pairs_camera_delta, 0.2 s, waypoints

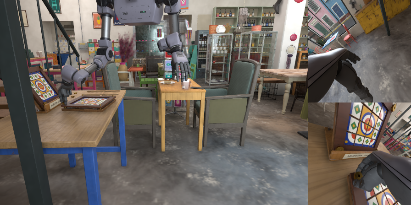R -568 -2 1246, 1 97 26, -69 -18 70, 20, tips 15 29 124, 22 64 125, 5 63 125, -12 43 56, -28 40 51. L 120 -133 1051, 1 96 27, -20 -26 94, 96, tips 15 12 123, 26 -105 124, 5 -106 125, -16 -106 122, -40 -102 103. Base. Camera 1162, -1 -96 -27

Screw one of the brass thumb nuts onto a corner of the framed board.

R: position x=+0 y=+0 z=+0 rotation rx=+0.8 ry=+51.4 rz=+13.7 grip=-14 thumb thumb_x=+2 thumb_y=+13 thumb_z=-4 index index_x=-1 index_y=-8 index_z=-3 middle middle_x=+0 middle_y=-8 middle_z=-3 ring ring_x=+0 ring_y=+0 ring_z=+0 little little_x=+0 little_y=-1 little_z=+0 | L: position x=+0 y=+0 z=+0 index index_x=+0 index_y=+0 index_z=+0 middle middle_x=+0 middle_y=+0 middle_z=+0 | base forward=+0 left=-1 turn_left=+0.0
